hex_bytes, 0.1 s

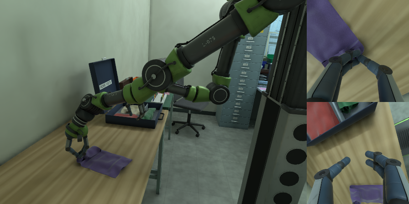R -85 409 996, -7 98 18, 86 15 -48, 35, tips 0 -27 145, 12 26 147, -12 26 147. L -305 495 731, 1 100 0, -92 1 -40, 0, tips 0 8 144, 12 -2 147, -12 -1 145. Base. Camera 1356, 1 31 95, 100 -5 0

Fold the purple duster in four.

7DB8057FC7E47F883BB878008008008008008008008008008327ED80080580177CFFF800800800800800800800800800800800800
